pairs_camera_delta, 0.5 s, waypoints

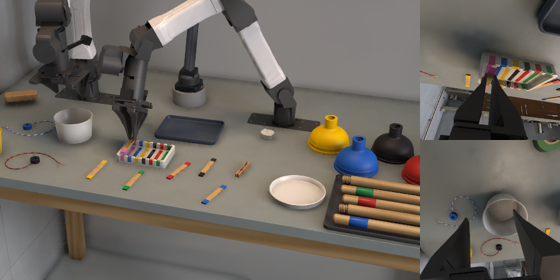R -377 -132 1882, 0 86 52, 96 15 -25, 75. L -200 -11 1812, -14 99 -1, 96 13 -24, 11. Camera 890, 0 -88 -47

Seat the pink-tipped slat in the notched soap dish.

R: position x=+0 y=+0 z=+0 | L: position x=-2 y=+8 z=+4 rotation rx=-0.7 ry=-0.8 rz=+0.0 grip=-3
